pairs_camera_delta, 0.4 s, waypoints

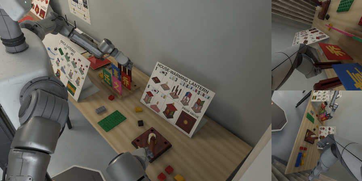R 46 287 725, 51 67 54, -17 -54 83, 104, tips 9 -10 133, 25 112 135, 7 113 135, -11 113 131. L -46 -161 1495, 45 34 83, -66 -50 56, 5, tips 16 -35 134, 17 -64 135, 7 -47 76, -11 -44 67. Base. Camera 1031, 1 -74 -67

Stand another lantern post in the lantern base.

R: position x=+0 y=+0 z=+0 thumb thumb_x=+0 thumb_y=+0 thumb_z=+0 index index_x=+0 index_y=+0 index_z=+0 | L: position x=+0 y=-5 z=-4 grip=-5 thumb thumb_x=+3 thumb_y=-28 thumb_z=-11 index index_x=+4 index_y=+27 index_z=-12 middle middle_x=+0 middle_y=+0 middle_z=-5 ring ring_x=+0 ring_y=-1 ring_z=-5 | base forward=+0 left=+0 turn_left=+0.0
